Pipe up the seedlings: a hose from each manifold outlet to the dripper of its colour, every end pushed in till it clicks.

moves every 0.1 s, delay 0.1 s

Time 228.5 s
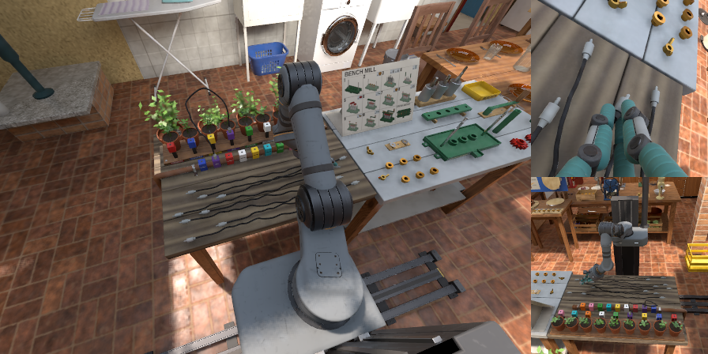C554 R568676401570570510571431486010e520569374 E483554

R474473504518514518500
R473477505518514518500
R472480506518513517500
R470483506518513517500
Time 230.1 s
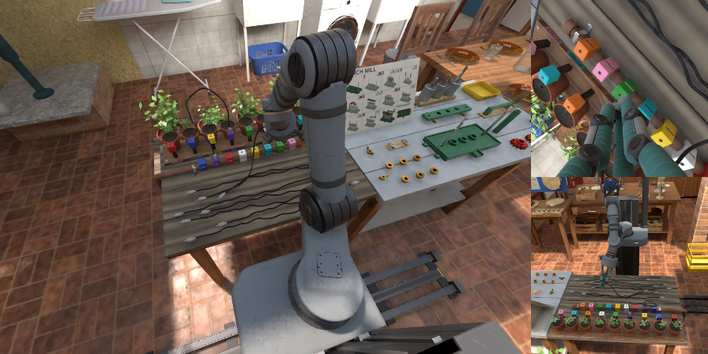C554 R514654418511584553514552415010e521547347 E483554

R480505550506512513500
R482504554503505506500
R484503552
R486501545
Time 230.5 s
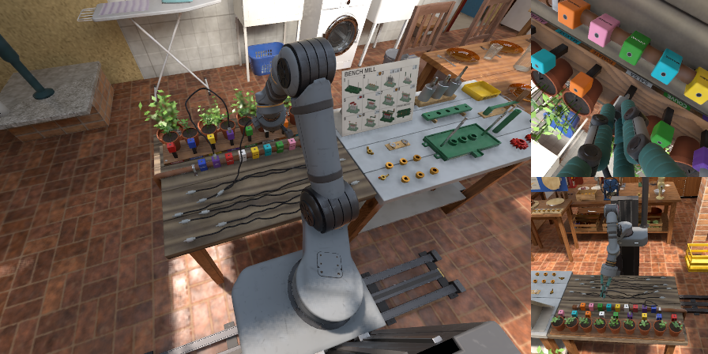C554 R506657439506582557492557418010e515555360 E483554

R490499536
R494499527
R498499516
R499499506501500500500
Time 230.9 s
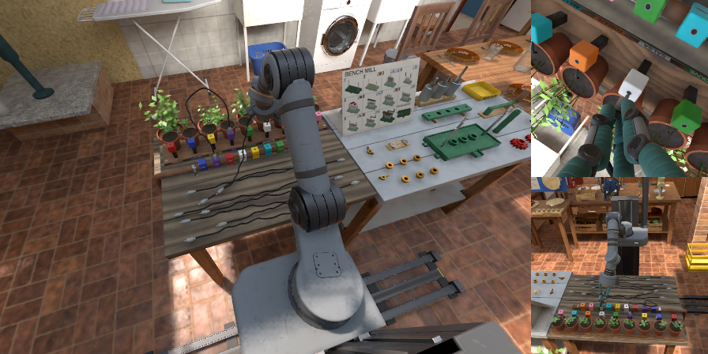C554 R502657453507582557492557418010e512561366 E483554

hold
hold
hold
hold
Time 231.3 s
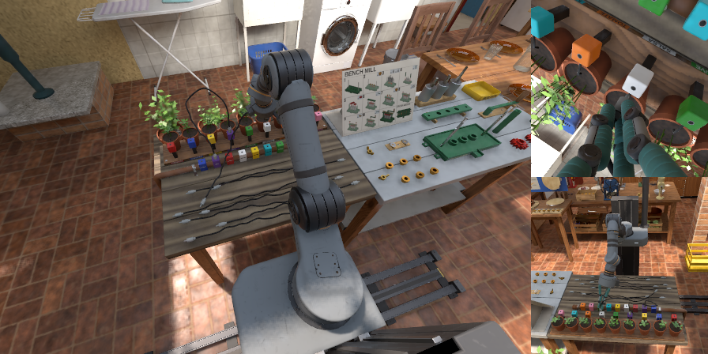C554 R502657453507581558492558419010e512561366 E483554

hold
hold
hold
hold
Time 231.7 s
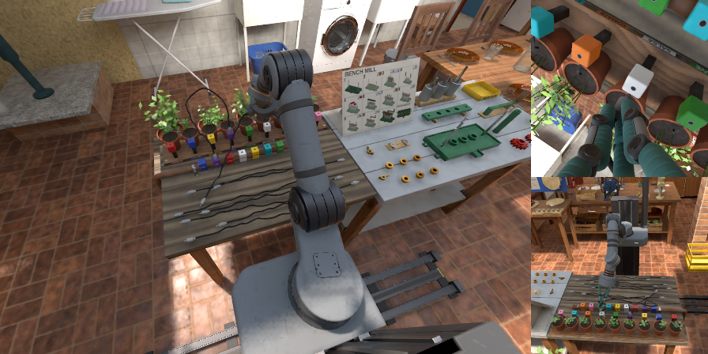C554 R502657453507581558492558419010e512561366 E483554

hold
hold
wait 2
R501505498
R500510497
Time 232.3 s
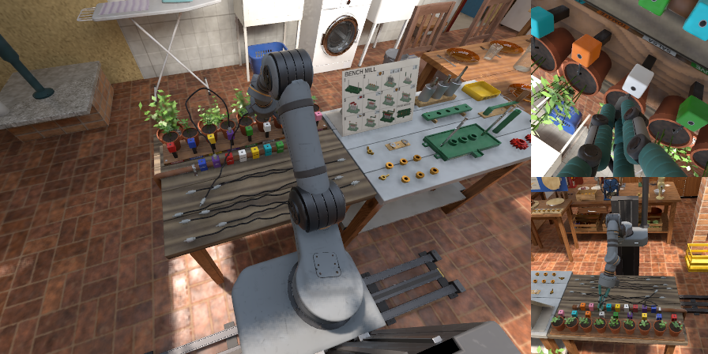C554 R502657453507581558492558419010e512561366 E483554

R499510499
R499507501
R499506501
R500505500
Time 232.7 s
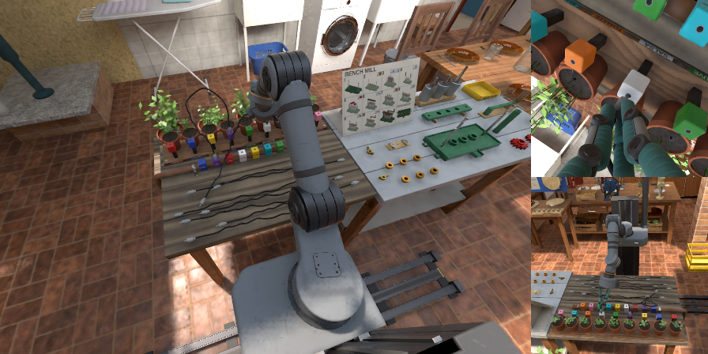C554 R502661453507581558492558419010e511563368 E483554

R500504499
hold
R500504499
hold
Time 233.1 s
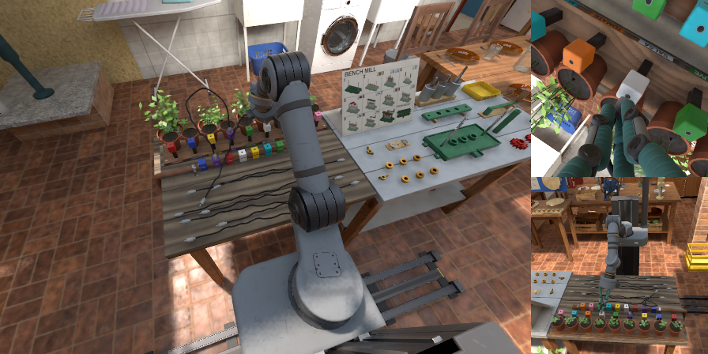C554 R501661453507581558492559419010e511563368 E483554

hold
hold
hold
hold
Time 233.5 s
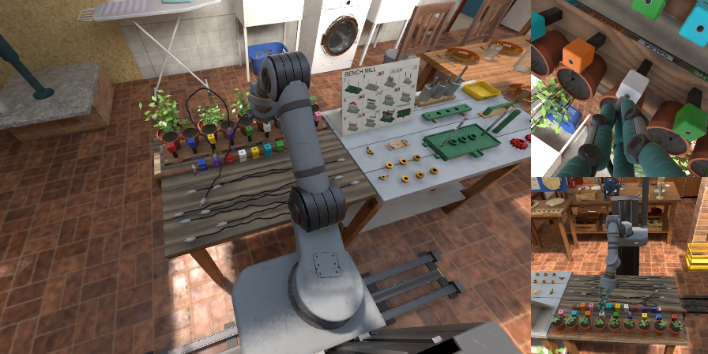C554 R501661453507581558492559419010e511563368 E483554

hold
R501508499
R501513498
R501516498
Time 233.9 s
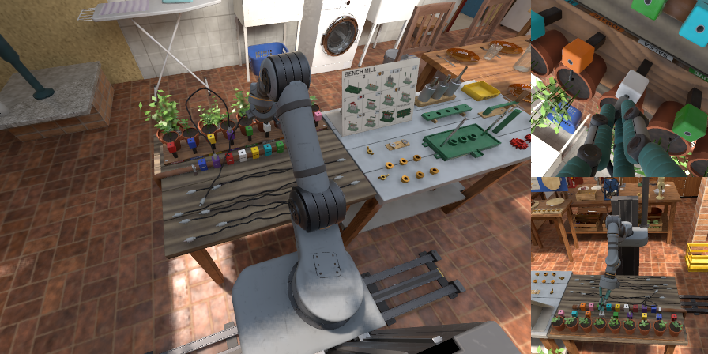C554 R501662454507580559492559420011e511564369 E483554

R501519498
R502523497
R502526497
R502527497
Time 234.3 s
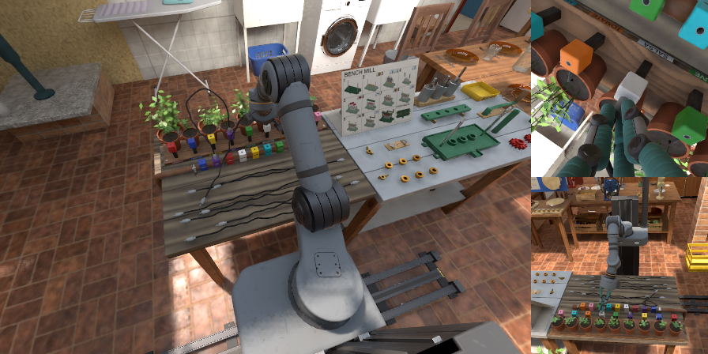C553 R501664455507579561492562422011e511565371 E483554

R502522497
R501513497
R501504498495500500500
R500502498
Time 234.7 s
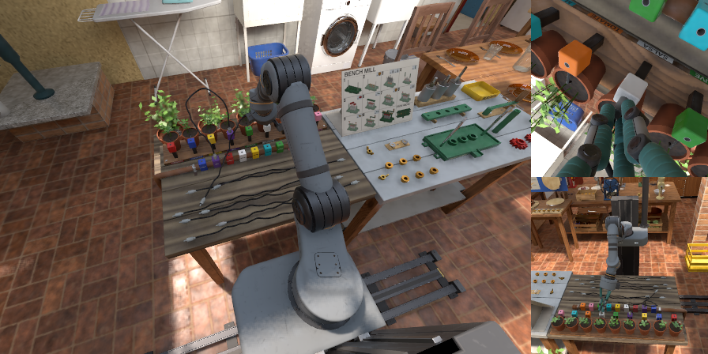C554 R501663453506580559492559420011e511564369 E483554

hold
R500502498
hold
hold
hold
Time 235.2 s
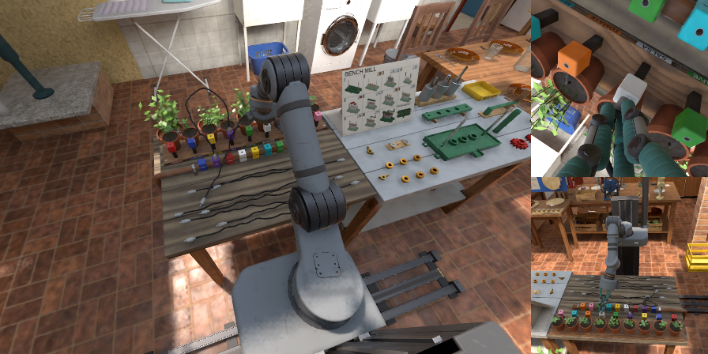C554 R501664453506581558492559419011e511564369 E483554

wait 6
R500500499499500500516
R500499500
R500498500
R500496497
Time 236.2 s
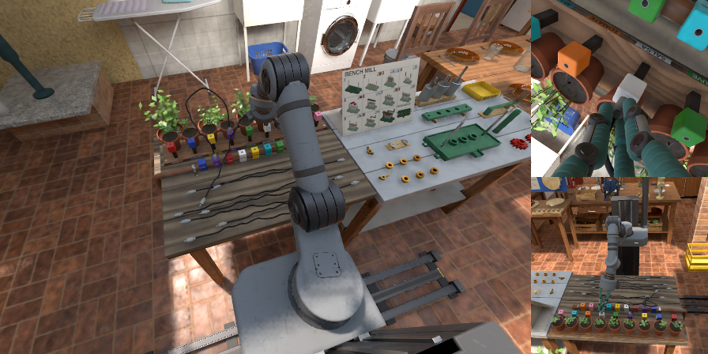C554 R501663453506581558492558419022e511564369 E483554

R500488491
R499479485
R498468477
R497460471500500500500
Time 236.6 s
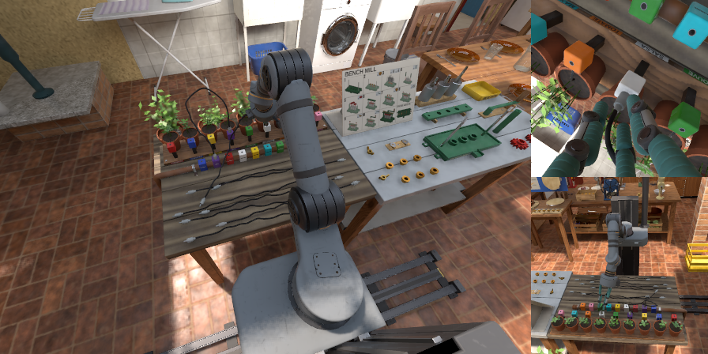C554 R501656448506581558492558419027e512556361 E483554

R497454465
R498454460
R501464452
R501478446498501501494
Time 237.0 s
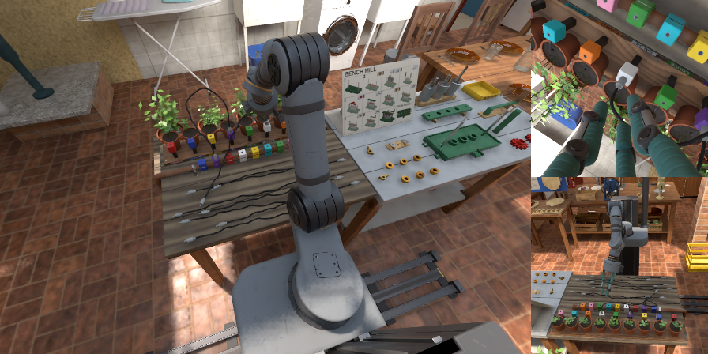C554 R500637433506581559492559420027e516543342 E483554

R488492445491502507500
R472503448482504513500
R461510456478504517500
R456513464476504518500
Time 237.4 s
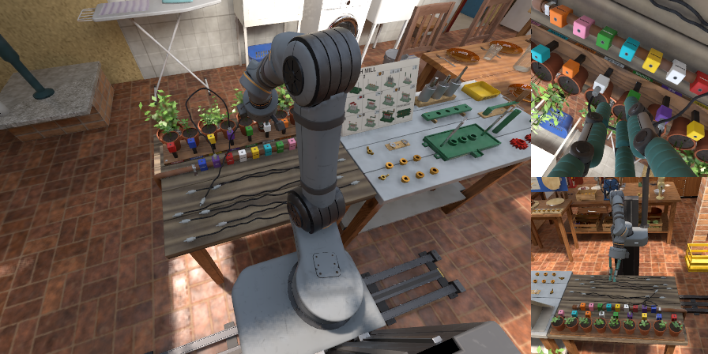C554 R495634413499587549484548414021e519540332 E483554

R456514470475504516500
R457515473474503514500
R458517476473503510500
R459519478472502507500
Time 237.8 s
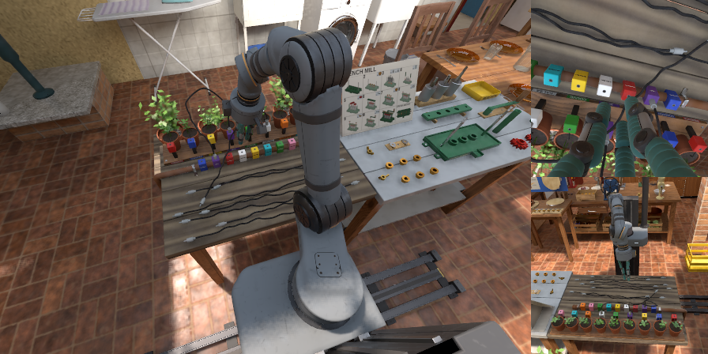C554 R475640397479597512471505404021e515545344 E483554

R460522479471502506500
R462526480471502505500
R465530481471503505500
R467534482472503505500
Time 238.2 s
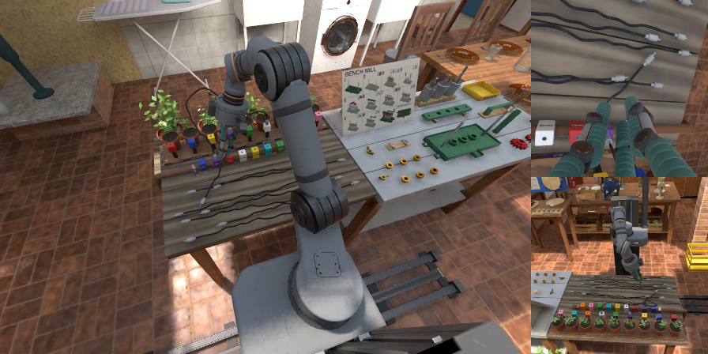C554 R458650388472591471469463412021e503563364 E483554

R470541483472502505500
R473546484473502505500
R479547487477503504500
R486545490483502503500
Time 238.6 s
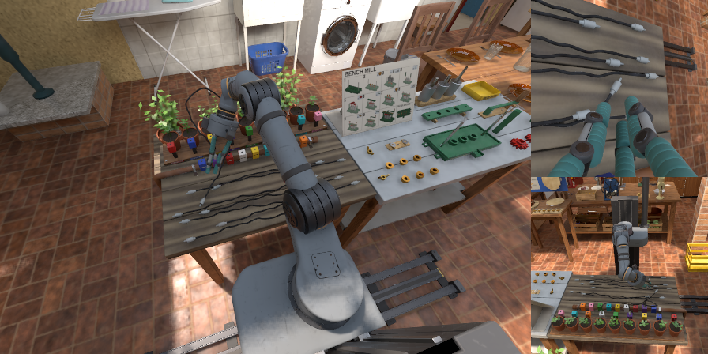C554 R445668381466570438470429436021e494597379 E483554

R493539493491501502500
R496531495
R498517498
R499506500501501500500
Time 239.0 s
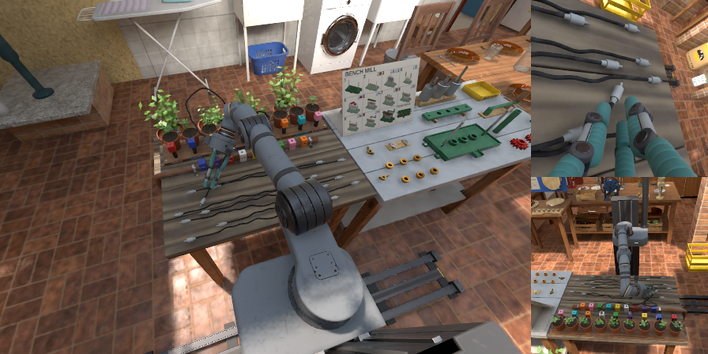C554 R442683377464561430471421446021e492615380 E483554

hold
hold
R496500493
R492501485501499500500
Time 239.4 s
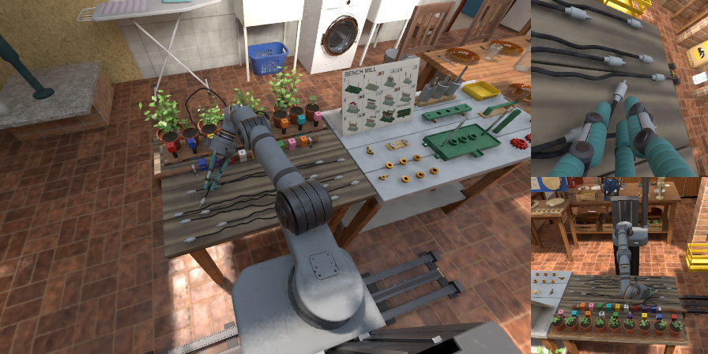C554 R442683378463562431471421446021e491612380 E483554

R491506483
R492511486
R495513491500500499500
R498511496
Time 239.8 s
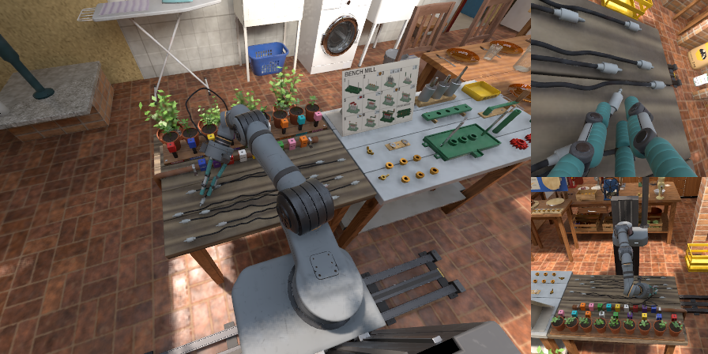C554 R438686371464562431471422445021e488609378 E483554

R499508497
R499506495500500500492
R498504494
R498503495500500500480
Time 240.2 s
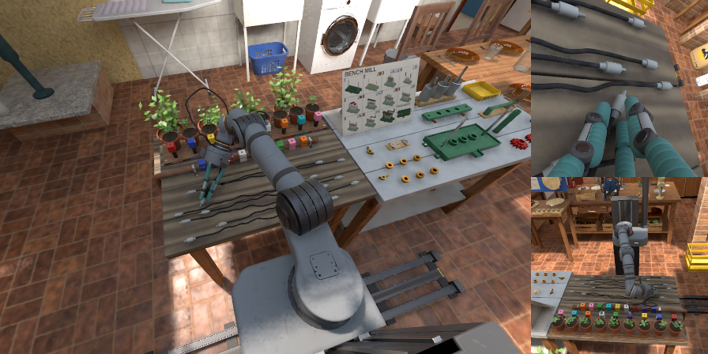C554 R438690369464562431471422445018e487610378 E483554

R498503496
hold
hold
hold
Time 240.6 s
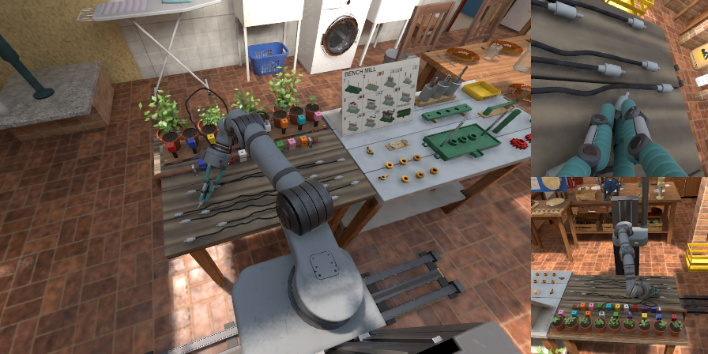C554 R437690368464562430471422445011e487610378 E483554

hold
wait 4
R500502499
hold
R500499499501499499500
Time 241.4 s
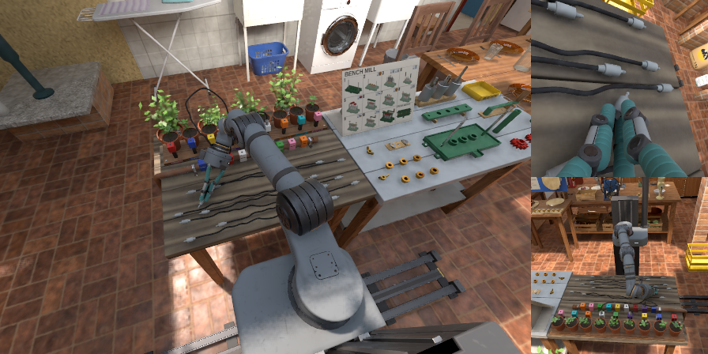C554 R437690368464562431471422445010e487610378 E483554

R501487499504497496500
R503473501507494492500
R507466504510489487500
R511466506512486483500
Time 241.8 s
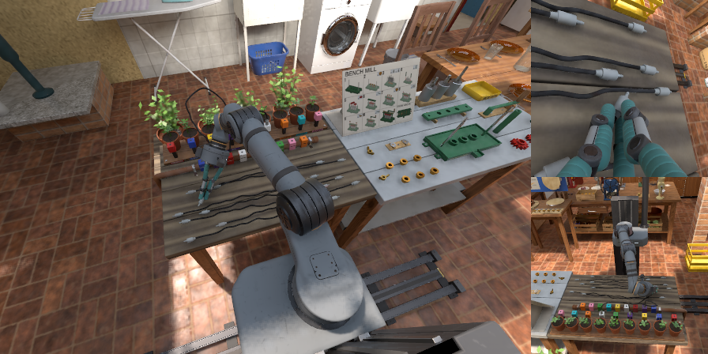C554 R438683368473570434468429437010e483598374 E483554

R514470509514484481500
R518474512514484480500
R520479513514485480500
R522484515515485481500
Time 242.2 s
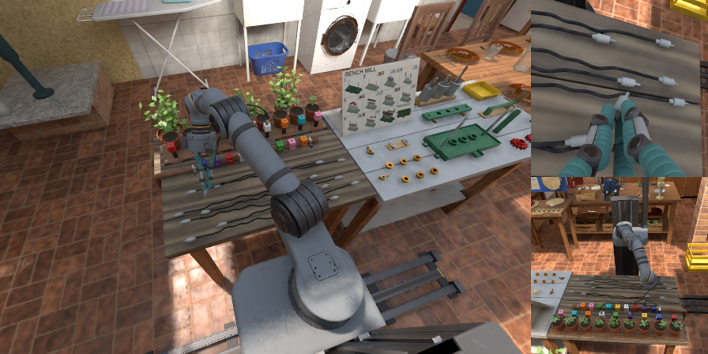C554 R444672372503584445468449420010e475591368 E483554

R523488516515485481500
R523490517515486483500
R522492517517487493500
R521494516518488504500
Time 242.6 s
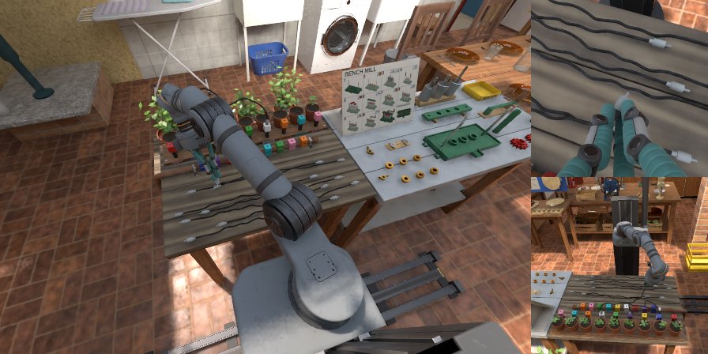C554 R454666380537589473479479404010e469582359 E483554

R523494517519490511500
R523495519520489513500
R522497520521488513500
R521499521521488513500
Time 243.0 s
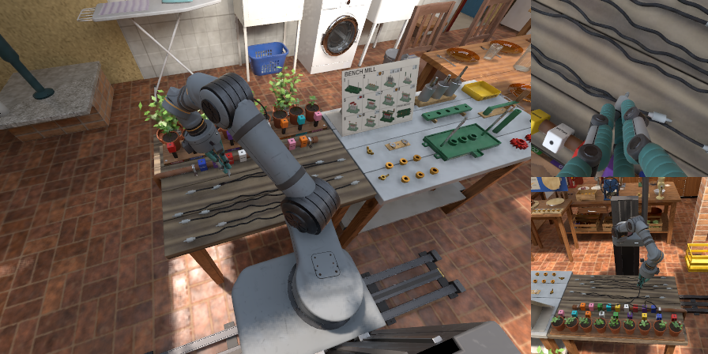C554 R464664387525597506497507400010e488562349 E483554

R520500524521488513500
R519501528521488513500
R515502528519488512500
R511504528518489512500
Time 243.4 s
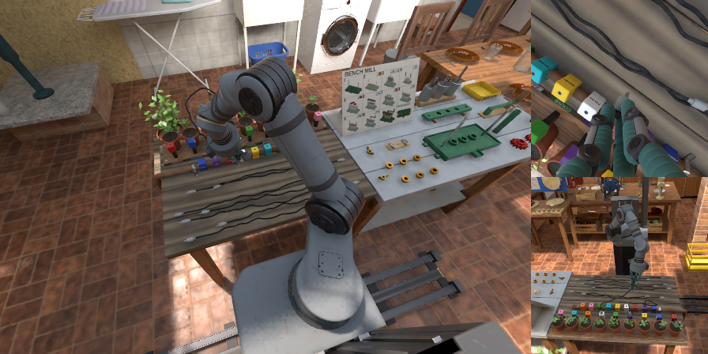C554 R473664399503592540509539409010e506556343 E483554

R507506528516490511500
R503507532514492509500
R499508535511494507500
R495508532506496504500
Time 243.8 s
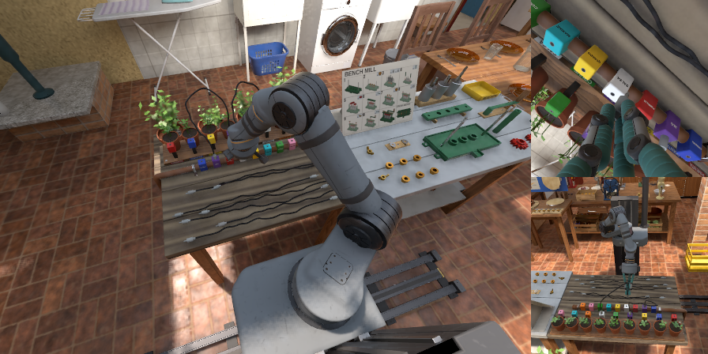C554 R475666410486581557514558420010e516563342 E483554

R495505525
R497502515
hold
hold
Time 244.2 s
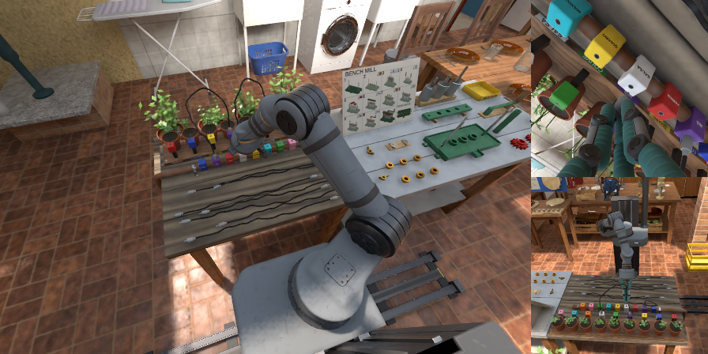C554 R474669419481578560514562423010e518569345 E483554

hold
hold
hold
hold
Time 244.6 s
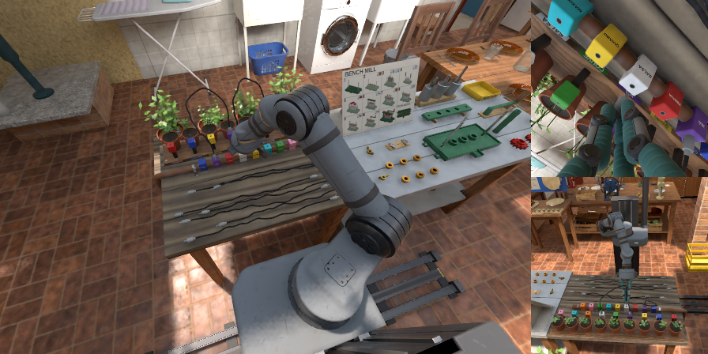C554 R474668420481578560514563424010e518570345 E483554

hold
hold
hold
hold
hold
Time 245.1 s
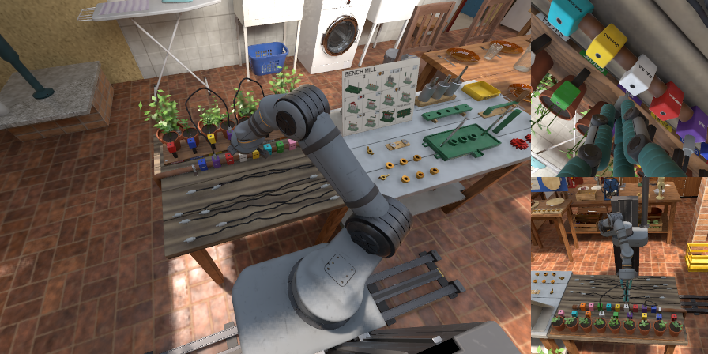C554 R474668420481578560514563424010e518570346 E483554

hold
R501502500503500502500
R501505498505500504500
R501505497504500503500
R500506498
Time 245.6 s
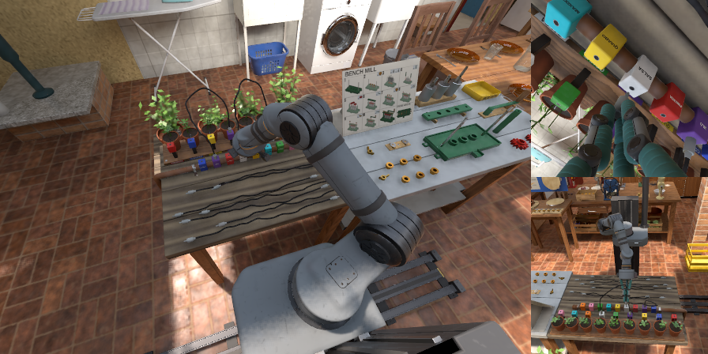C554 R474670419479574564512567427010e520575342 E483554

R498507502
R497507503
R499505501
R501506499
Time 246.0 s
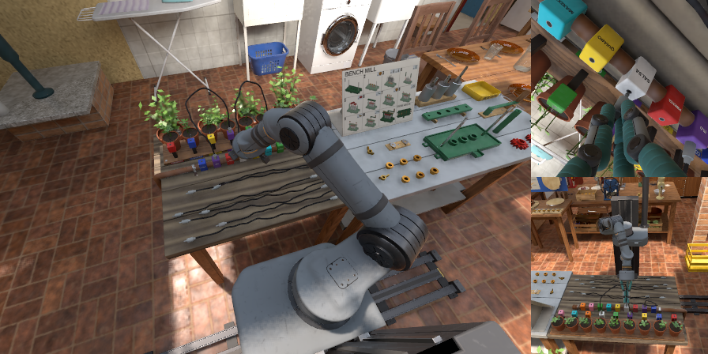C554 R474672420479573565512568427010e519577342 E483554

R501507499
hold
hold
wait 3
R501509499
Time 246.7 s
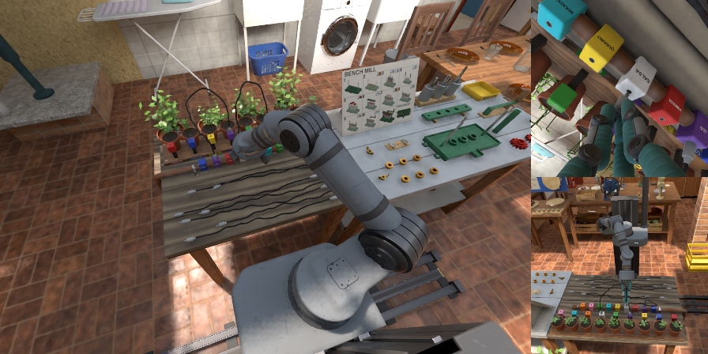C554 R474672420479573565511568428010e520578342 E483554

R501511499
hold
hold
hold
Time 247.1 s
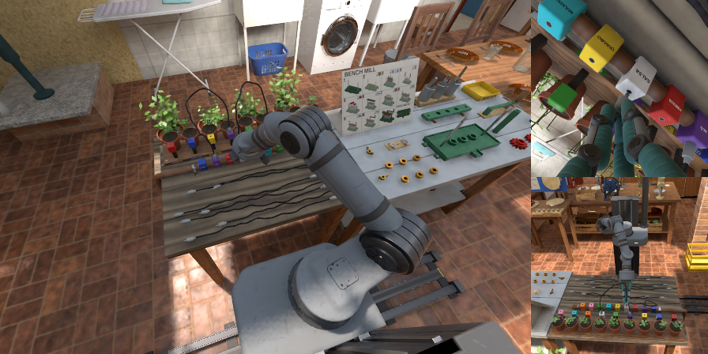C554 R474672420478572566511569428010e520578342 E483554

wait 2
R501507499
R501502500
R501498500
R500495500
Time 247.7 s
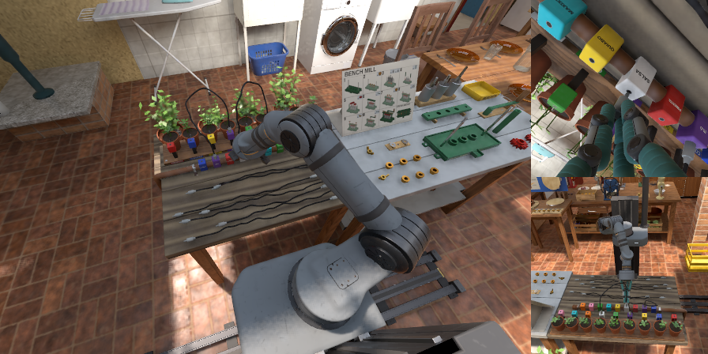C554 R474672420479574564512567427010e520576342 E483554

R500492500
R500492499
R500495500
hold
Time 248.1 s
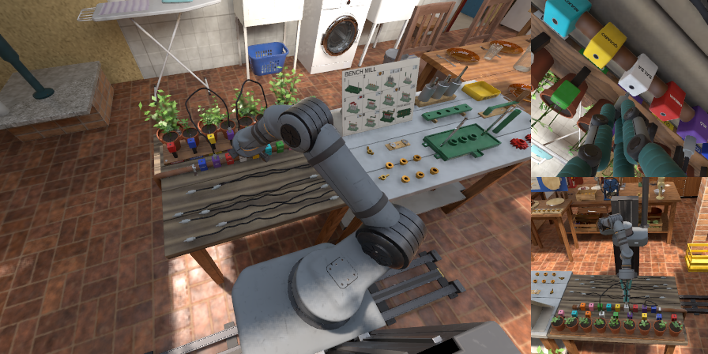C554 R474669419479574564512567427010e520574342 E483554

hold
hold
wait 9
R501504498
R502508498499500500500
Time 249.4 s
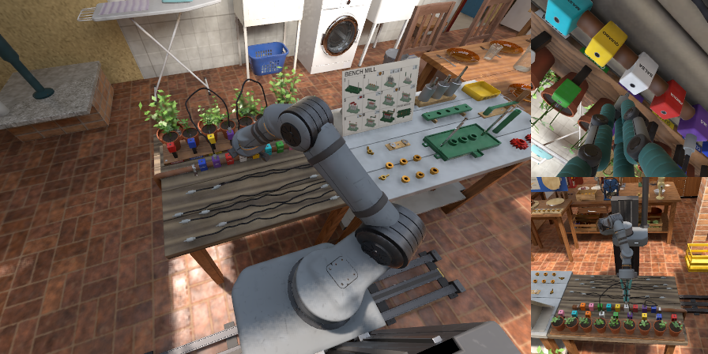C554 R474669420479574564512567427010e520574342 E483554

R500509500
R499507502
R499506501
R500505500
